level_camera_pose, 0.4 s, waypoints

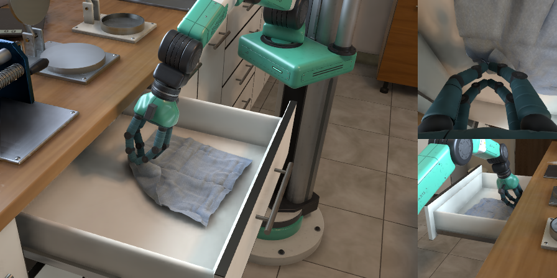R -118 639 894, -32 92 -20, 89 23 -39, 0, tips 18 -5 147, 18 9 148, -18 5 148, -18 -5 148. Camera 1433, 3 55 84, 100 -5 0
R470660473468592480589523461000t500500500i500500500m500500500r500500500

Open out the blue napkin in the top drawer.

R464658472445582484559525424000t500509496i500485493m500486494r500515493
